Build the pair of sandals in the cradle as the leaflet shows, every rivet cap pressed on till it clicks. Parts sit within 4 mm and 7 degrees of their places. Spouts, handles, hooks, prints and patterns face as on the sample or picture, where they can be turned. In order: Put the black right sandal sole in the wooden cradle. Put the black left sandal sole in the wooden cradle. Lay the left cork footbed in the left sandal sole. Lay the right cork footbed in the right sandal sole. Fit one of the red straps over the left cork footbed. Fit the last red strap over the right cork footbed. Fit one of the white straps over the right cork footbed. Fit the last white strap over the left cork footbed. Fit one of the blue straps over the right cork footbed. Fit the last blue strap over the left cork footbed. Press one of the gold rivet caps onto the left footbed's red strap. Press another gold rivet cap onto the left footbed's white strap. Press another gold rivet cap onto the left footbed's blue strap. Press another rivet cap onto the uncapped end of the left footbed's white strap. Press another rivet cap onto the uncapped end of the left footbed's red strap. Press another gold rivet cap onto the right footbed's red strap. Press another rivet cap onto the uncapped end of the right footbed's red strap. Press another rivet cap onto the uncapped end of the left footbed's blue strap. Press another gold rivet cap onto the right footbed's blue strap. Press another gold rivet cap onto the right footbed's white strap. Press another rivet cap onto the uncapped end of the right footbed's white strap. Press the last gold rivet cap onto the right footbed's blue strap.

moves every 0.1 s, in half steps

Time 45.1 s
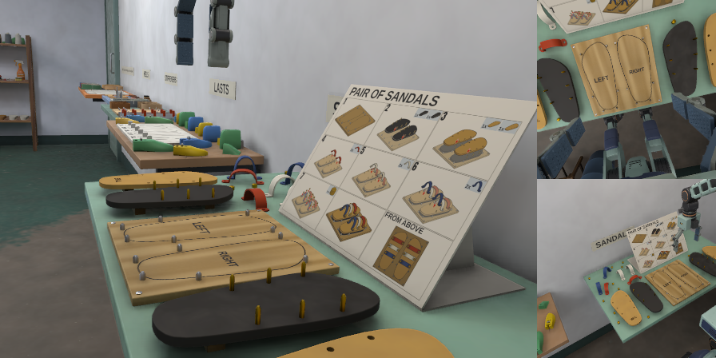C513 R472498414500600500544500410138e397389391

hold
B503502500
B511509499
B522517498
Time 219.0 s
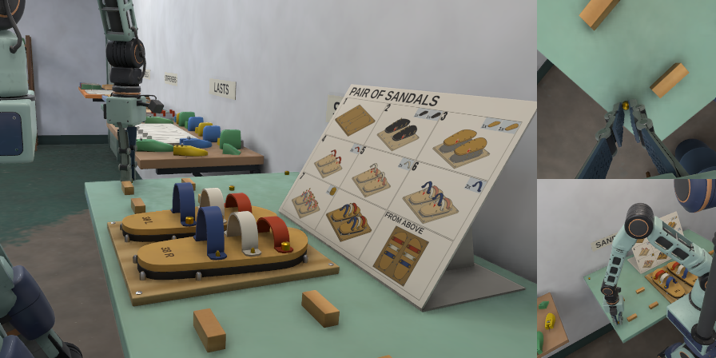C513 R415563520500600500490500400012e406415480

R509444485500504500500e504460458
R520430466500510500500
R530434445498516500500
R538444431500520500500
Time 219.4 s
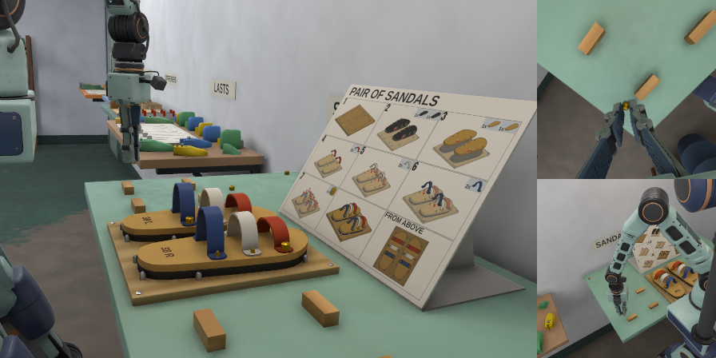C513 R420548511500600501481501402012e407405468

R544454421498522500500
R546462418498522500500
R546466418498524500500
R547470416498524500500
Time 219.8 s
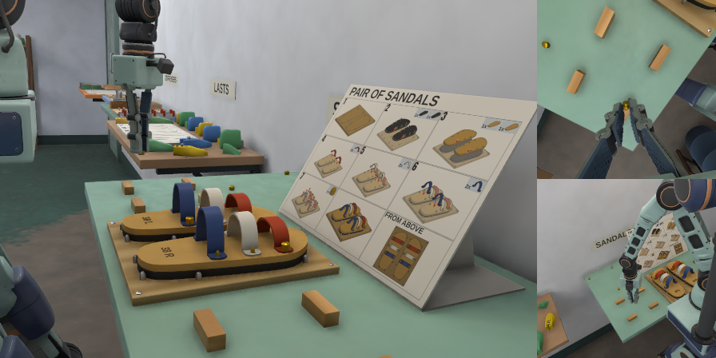C513 R430540492500600501464501407012e408396453

R547474416498524500500
R548478414498524499500
R548482414498524499500
R548486414498524500500
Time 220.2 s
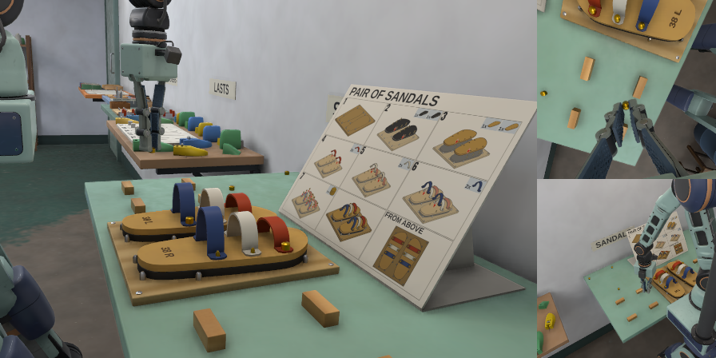C513 R441535473500600501447501415012e408391440

R550490411498524500500
R550494411500526498500
R548498414498526499500
R550500413498524499500
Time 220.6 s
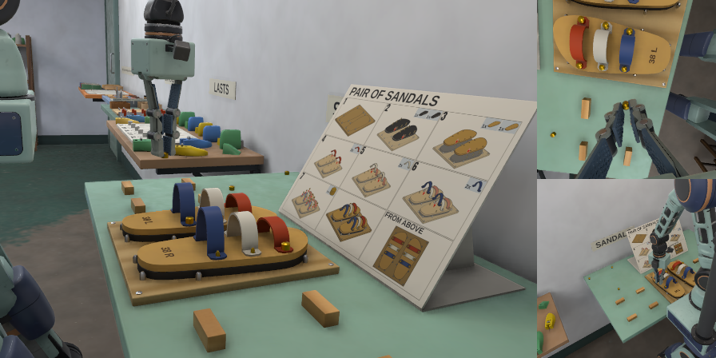C513 R452534453500600501432501427012e410390432

R550506411498524499500
R550510411498524499500
R550514413498526499500
R550518413498526500500
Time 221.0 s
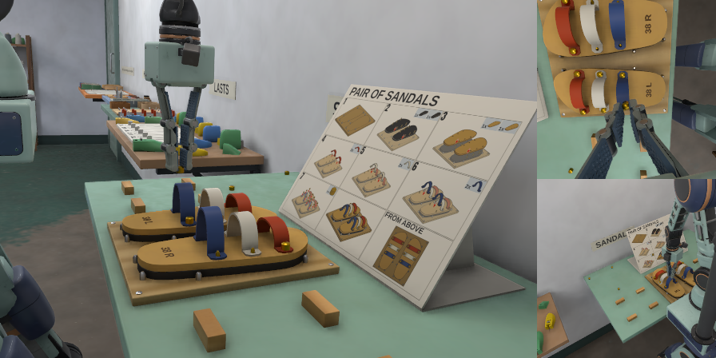C513 R461536436500600501420501440012e416391429

R550522413498524500500
R547534416498522499500
R541544426500520498500
R530552447500516498500
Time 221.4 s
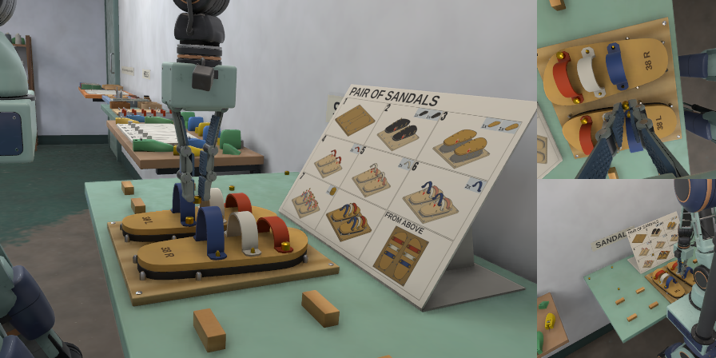C513 R473545416500600501410500456012e431396426

R517552471498508499500
R505534488
R502510500500500498500
hold
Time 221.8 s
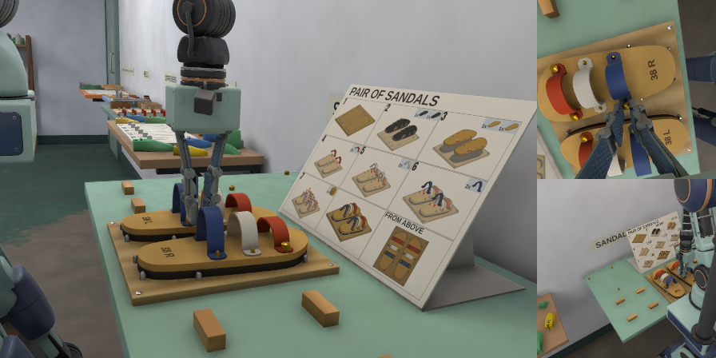C513 R474550414500600500409500458012e439400425

hold
R500500500
R500504498
R501508496500502500500
R501510498
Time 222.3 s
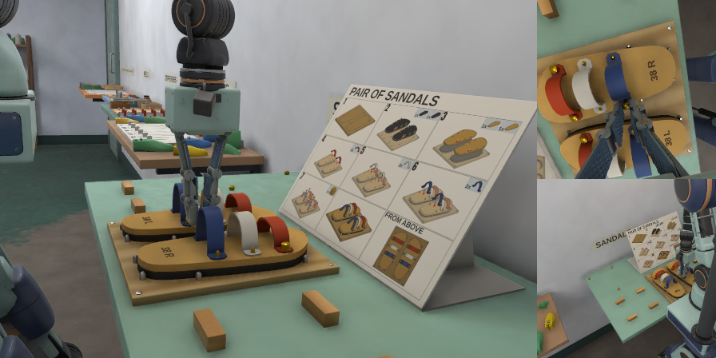C513 R474551413501600500409501458012e440401424

R500510500
R500510500
R500510500
R500510500
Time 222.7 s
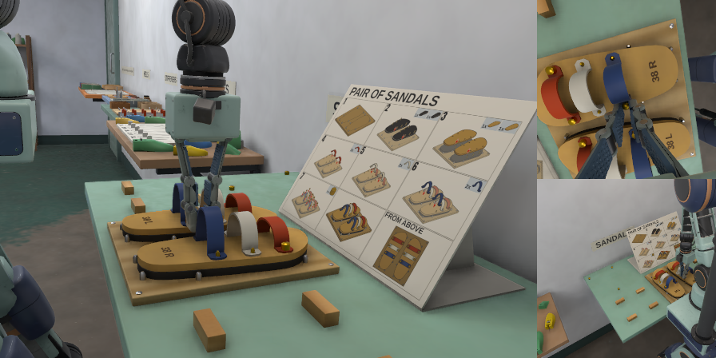C513 R474554413500600500409500458012e442402424

R500512500
R500512500
R500514500
R500516502
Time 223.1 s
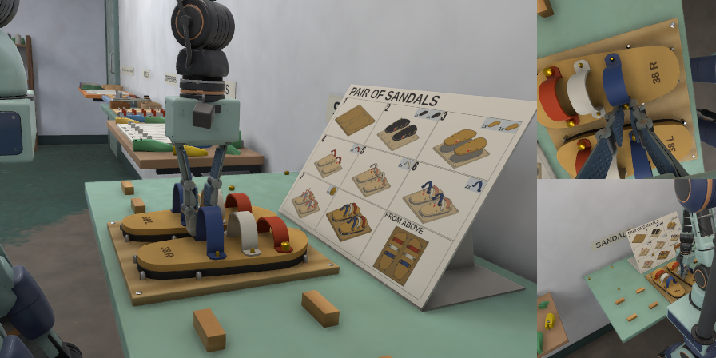C513 R474555413501600500409501458012e444403423

R500522502
R500526500
R502500500
R500496500
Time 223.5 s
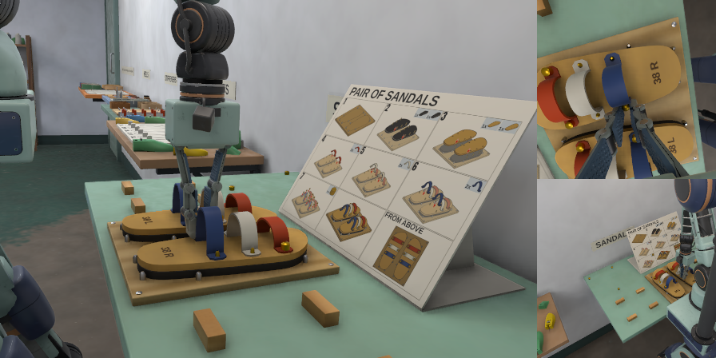C513 R474556413500600500409500458012e444404423

R500498500
hold
hold
hold
R500498500500500500510
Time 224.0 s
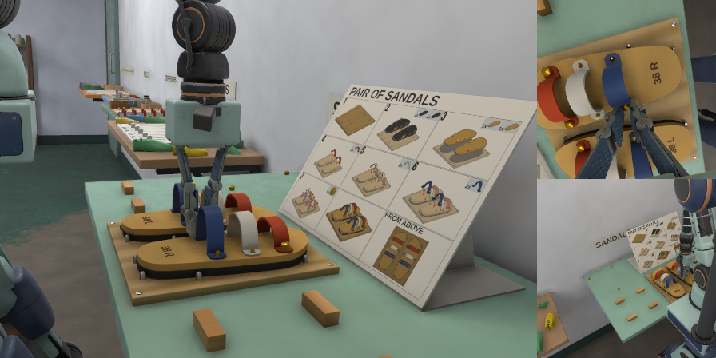C513 R474556413500600500409500458012e444404423

R498498500500500500509
hold
hold
R500496500
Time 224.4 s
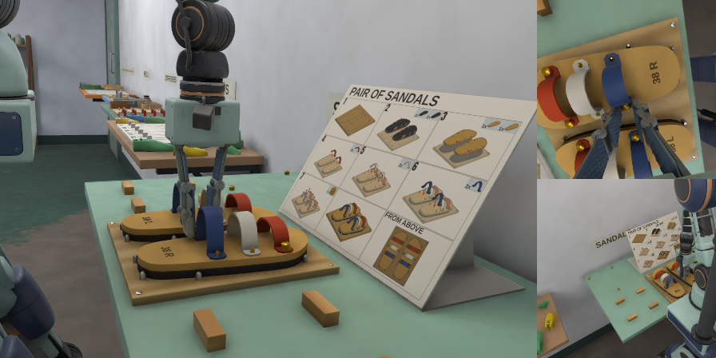C513 R474555413500600500409500458021e444403423

R500476500
R500452506500498500500
R502438532500490500500
R502438559500482500500
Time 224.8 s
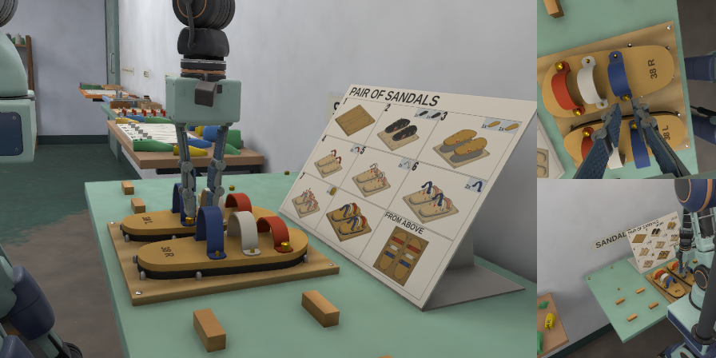C513 R474546416501600501411501455021e435398426

R502450582500476500500
R503464594500472500503
R504474600499470502500
R503480602500470502500
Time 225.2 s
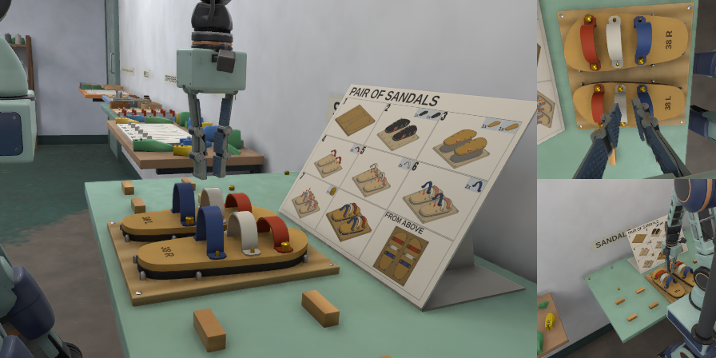C513 R475537436500600500421500438024e425395433

R503488602500470500500
R503496600502470500500
R503504602502470500500
R504508604502470500500
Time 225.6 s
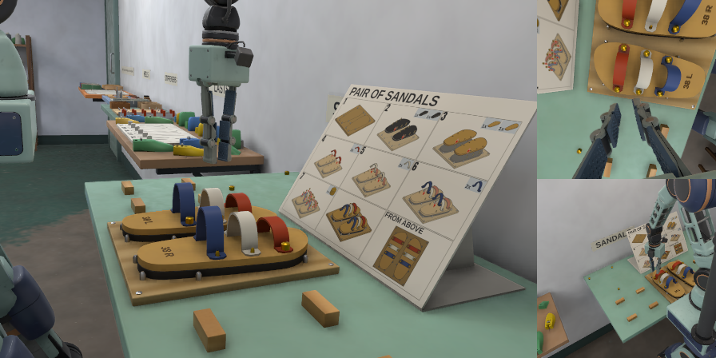C513 R475536459501600500438500422024e424396441

R503516602500470502500
R503522600500470502500
R503528600502470500500
R502532598502472500500
